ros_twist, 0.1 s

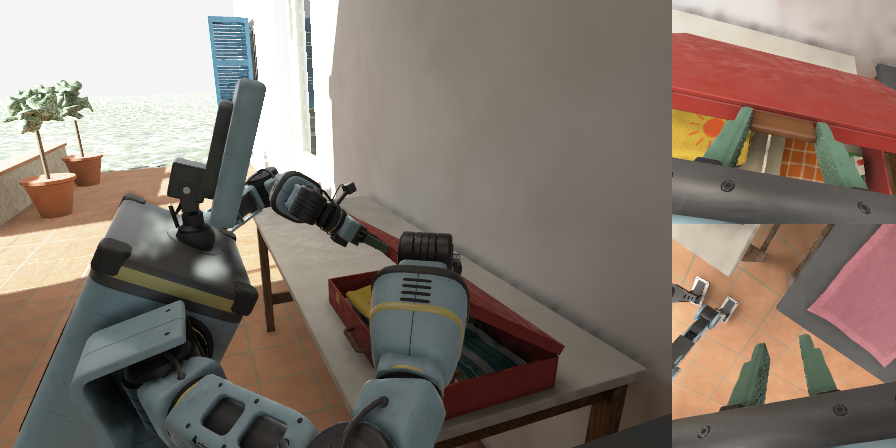R 428 -319 1041, 1 0 -100, 73 -68 1, 30. L 549 111 1101, 83 -1 -56, -1 -100 0, 60. Base. Camera 136 -797 1480, 30 90 -31, 94 -33 -3

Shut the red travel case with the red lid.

right_twist: {linear: {x: 0.000, y: 0.000, z: 0.000}, angular: {x: 0.00, y: 0.00, z: 0.00}}
right_gripper: {position: 0.030}
left_twist: {linear: {x: -0.023, y: 0.005, z: -0.040}, angular: {x: 0.00, y: 0.00, z: 0.00}}
left_gripper: {position: 0.053}
cmd_vel: {linear: {x: 0.000, y: 0.000}, angular: {z: 0.00}}
